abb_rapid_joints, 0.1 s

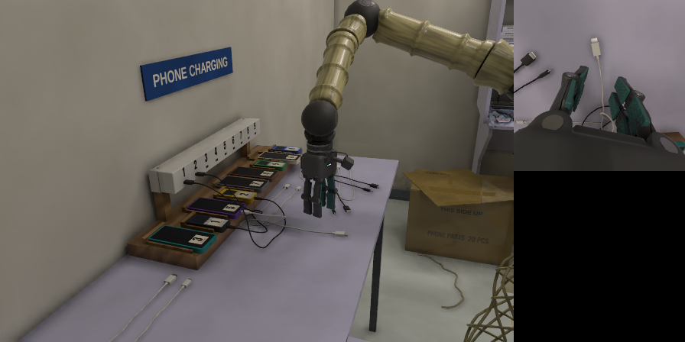R joints 118 37 51 112 -76 -63 -68, 683 -138 883, 0 0 -100, 75 67 0, 48. Torso joints 595. Base. Camera 901 799 1356, -6 -93 -36, -100 8 -5
MoveAbsJ [117.7,37.0,51.2,112.1,-75.8,-63.1,-67.5], vmax, fine, tool0;
g_MoveTo 47.6;
Set_torso [594.8];
Set_base [0.0,0.0,0.0];

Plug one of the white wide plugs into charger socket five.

MoveAbsJ [116.0,37.5,51.9,115.1,-78.4,-62.8,-81.5], vmax, fine, tool0;
Set_torso [596.2];
Set_base [0.1,0.0,0.0];
